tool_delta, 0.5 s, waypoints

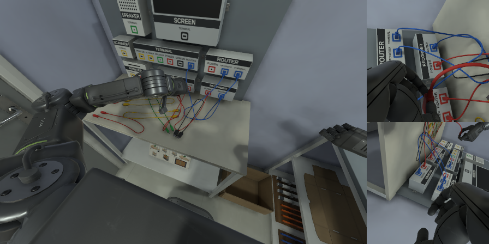R 494 339 220, 39 42 82, -90 0 43, 13, tips 15 22 90, 15 57 91, 6 36 62, -8 34 55, -18 33 50. L -26 352 433, -21 75 62, -95 0 -32, 2, tips 15 -28 91, 15 -49 92, 5 -38 52, -9 -36 47, -18 -35 42. Base. Head 21 52. Camera 1395, 0 79 61, 100 0 0

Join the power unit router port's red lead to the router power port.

R500500500500500500501t500500500m500500500r500500500l500500500 L495387470529499533498t502482490i504517488m500500501r501500500l500500499 B500499500 E497500
